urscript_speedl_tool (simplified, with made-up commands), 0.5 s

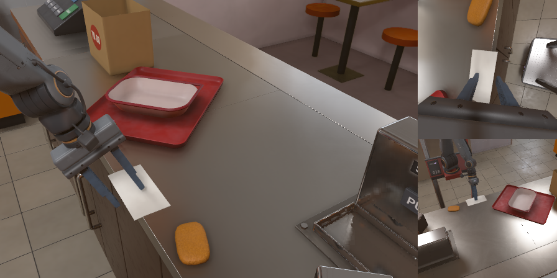R -170 543 600, 38 92 11, -79 39 -48, 51. Camera 550, 0 56 83, 100 -1 0

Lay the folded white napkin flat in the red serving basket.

speedl(in_tool([-0.001, -0.025, -0.012, 0.11, 0.02, 0.01]), a=5)
rq_move(154)
